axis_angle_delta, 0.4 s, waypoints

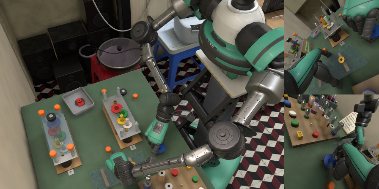R 368 124 32, 0 1 -100, 81 58 1, 8, tips 18 30 106, 18 62 108, 6 44 63, -10 41 57, -22 41 51. L 539 149 20, -1 0 -100, -1 100 0, 96, tips 15 12 123, 24 -105 124, 6 -106 125, -10 -40 66, -21 -39 60. Base. Camera 664 627 1085, -26 -58 -77, -91 41 0

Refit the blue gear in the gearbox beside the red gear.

right position: 0.5 -1.4 7.5; rotation: 0.02 0.00 -1.00 3.7; gripper: 0.0; thumb: 0.0 0.4 -0.2; index: 0.1 -0.6 -0.3; middle: 0.0 0.1 0.0; ring: 0.0 0.2 -0.1; little: 0.0 0.0 0.0
left position: 0.0 0.0 0.0; thumb: 0.0 0.0 0.0; index: 0.0 0.0 0.0; middle: 0.0 0.0 0.0; ring: 0.0 0.0 0.0; little: 0.0 0.0 0.0
base: 0.0 0.0 0.0
